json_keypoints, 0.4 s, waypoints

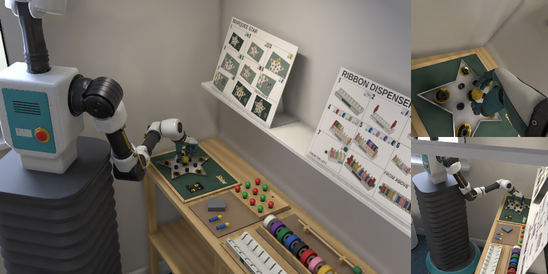R 532 -295 54, -1 -1 -100, 93 -36 0, 37, tips 15 21 124, 24 73 125, 6 74 125, -10 40 63, -21 39 57. Base. Camera -1188 -743 1160, 85 18 -49, 21 -98 1
{"arm": {"points": [532.4, -294.1, 173.9, 504.7, -284.8, 54.0, 558.4, -305.4, 53.8], "thumb": [14.8, 21.0, 124.2], "index": [24.1, 73.1, 125.4], "middle": [6.3, 73.7, 125.1], "ring": [-9.6, 39.7, 62.8], "little": [-21.1, 38.8, 57.1]}, "base": [0.0, 0.0, 0.000]}

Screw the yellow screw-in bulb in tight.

{"arm": {"points": [532.3, -296.2, 173.7, 505.8, -309.1, 53.9, 557.9, -285.0, 53.5], "thumb": [14.9, 20.6, 124.2], "index": [24.1, 72.9, 125.3], "middle": [6.3, 73.4, 125.0], "ring": [-9.6, 39.5, 65.2], "little": [-21.2, 38.7, 58.9]}, "base": [0.1, -0.1, 0.000]}
